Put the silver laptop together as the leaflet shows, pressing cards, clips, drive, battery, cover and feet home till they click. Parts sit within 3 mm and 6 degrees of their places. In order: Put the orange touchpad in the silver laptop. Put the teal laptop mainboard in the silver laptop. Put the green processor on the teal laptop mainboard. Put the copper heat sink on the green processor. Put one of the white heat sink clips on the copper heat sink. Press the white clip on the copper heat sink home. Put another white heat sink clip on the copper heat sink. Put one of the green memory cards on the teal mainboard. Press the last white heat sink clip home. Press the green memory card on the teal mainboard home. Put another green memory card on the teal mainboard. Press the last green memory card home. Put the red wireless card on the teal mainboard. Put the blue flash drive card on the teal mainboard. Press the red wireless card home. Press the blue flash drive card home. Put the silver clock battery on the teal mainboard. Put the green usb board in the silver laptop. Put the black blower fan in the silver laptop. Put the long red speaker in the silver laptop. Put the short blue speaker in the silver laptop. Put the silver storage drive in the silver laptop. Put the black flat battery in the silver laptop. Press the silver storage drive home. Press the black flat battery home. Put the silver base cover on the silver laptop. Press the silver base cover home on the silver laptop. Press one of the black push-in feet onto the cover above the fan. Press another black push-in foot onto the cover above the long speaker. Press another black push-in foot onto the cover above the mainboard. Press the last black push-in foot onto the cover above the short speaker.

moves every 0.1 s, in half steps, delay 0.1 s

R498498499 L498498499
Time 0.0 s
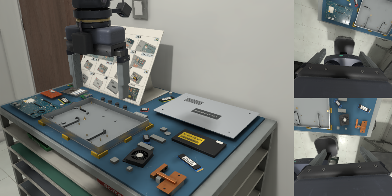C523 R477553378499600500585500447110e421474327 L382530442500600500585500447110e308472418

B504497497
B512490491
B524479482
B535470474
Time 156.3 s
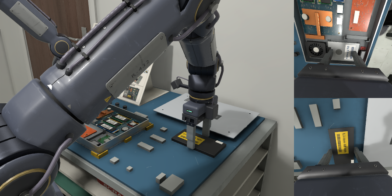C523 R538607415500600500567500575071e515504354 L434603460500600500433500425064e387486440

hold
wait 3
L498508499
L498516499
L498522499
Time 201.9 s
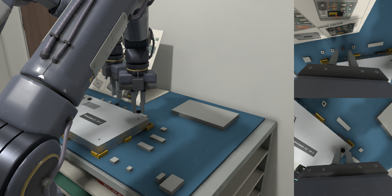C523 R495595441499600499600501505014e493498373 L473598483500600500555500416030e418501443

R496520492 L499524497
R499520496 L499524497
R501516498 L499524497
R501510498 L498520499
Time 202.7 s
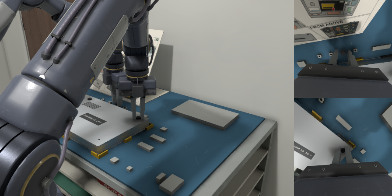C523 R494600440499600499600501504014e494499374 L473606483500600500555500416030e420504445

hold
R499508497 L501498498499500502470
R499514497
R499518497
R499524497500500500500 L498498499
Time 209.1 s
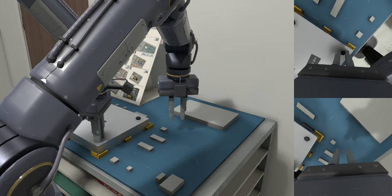C523 R524596431500600500600500505021e505500364 L468600411499600501479500402014e417483419

L496508499
L496496499
L496494499
hold
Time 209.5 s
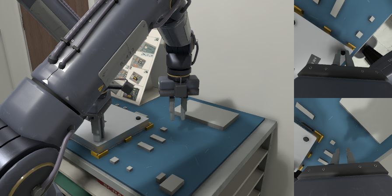C523 R524597431500600500600500505021e505500364 L468600411499600500479500402014e416483419

hold
hold
hold
L498494499500500500510
L498494499500500500507
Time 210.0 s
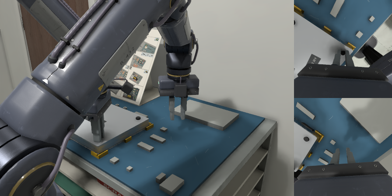C523 R524596431500600500600500505021e505500364 L468600411499600500479500402014e416483418

hold
hold
hold
hold
hold
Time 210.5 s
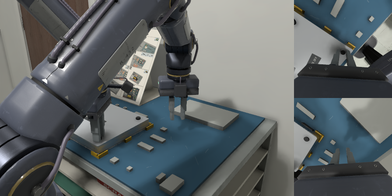C523 R524596431500600500600500505021e505500364 L467600411499600500479500402021e416483419

hold
R491478481500500500540 L498486499
R481456461500500500540 L495470496
R472426437500500500540 L479444487
R466412427500500500540 L459428477
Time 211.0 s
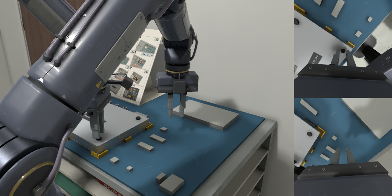C523 R523592427500600500600500505021e504496360 L467597411499600500479500402021e414482418

R476422444500500500540 L443420468
R484440470500500500540 L436420463500500500540
R494470492498500499540 L452440472499500502540
R499488497498500499540 L472458483499500502540
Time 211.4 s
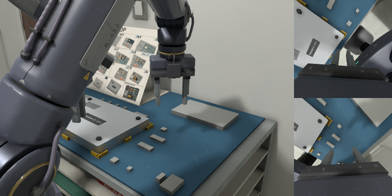C523 R518577416500600500600500505061e499486347 L457582405500600501479500402021e397474415

R500500500500500500540 L488480492499500502540
R499500497500500500529 L495492496500500500540
L498500499500500500540
L498500499500500500540
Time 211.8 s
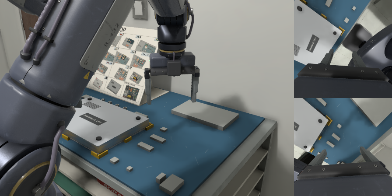C523 R518576416500600500600500504110e498485347 L454576403499600500479500402061e390473414

L498500499500500500540
L498498499500500500538
hold
hold
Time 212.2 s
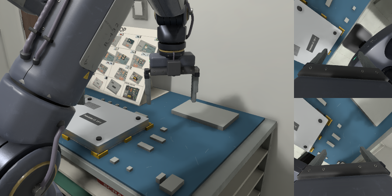C523 R518576416500600500600500504110e498485347 L454576403499600500479500402102e391473414

hold
hold
L499500497
hold
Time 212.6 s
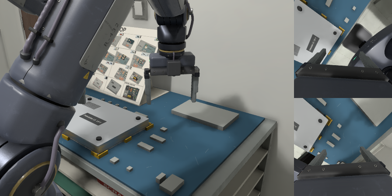C523 R518576416500600500600500505110e498485347 L454576403499600500479500402110e390473414

hold
hold
hold
hold
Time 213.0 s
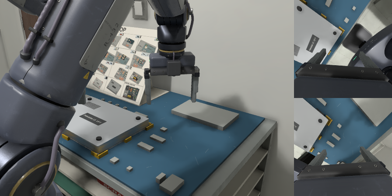C523 R518576416500600500600500505110e498485347 L454576403499600500479500402110e391473414

done
